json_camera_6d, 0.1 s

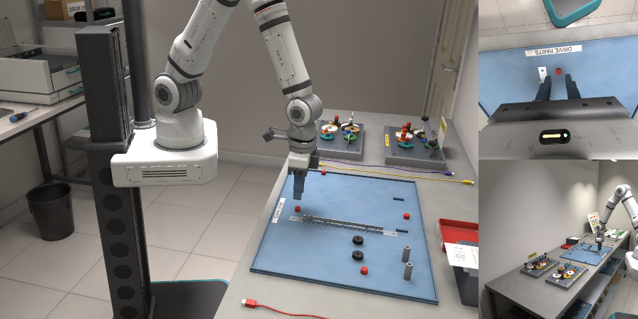R 155 83 1127, 0 90 43, 28 -41 87, 28. Base. Camera 615, 0 -91 -42
{"arm": {"position": [0.155, 0.083, 1.127], "rotation": [-0.960, -0.122, 0.252, 0.280, -0.408, 0.869], "gripper": 0.028}, "base": [0.000, 0.000, 0.000]}

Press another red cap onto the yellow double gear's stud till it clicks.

{"arm": {"position": [0.155, 0.094, 1.131], "rotation": [-0.960, -0.120, 0.253, 0.280, -0.403, 0.872], "gripper": 0.028}, "base": [0.000, 0.000, 0.000]}
